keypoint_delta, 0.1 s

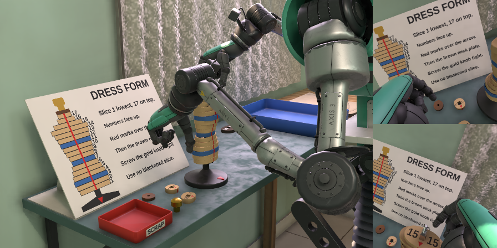R 52 241 1203, -23 92 -32, -81 0 59, 27, tips 15 17 124, 15 75 126, 7 44 68, -10 42 60, -22 41 54. L -31 343 1035, 18 94 28, 84 0 -54, 36, tips 15 -12 124, 16 -81 125, 6 -44 74, -10 -40 66, -21 -39 59. Camera 496, -1 27 96, 100 2 0

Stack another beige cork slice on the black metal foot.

R522491539506499493499501499t500499500i500502500m499500506r500501503l500500501 L512520513486504501495503489t500496500i500504500m500500500r500500500l500500501
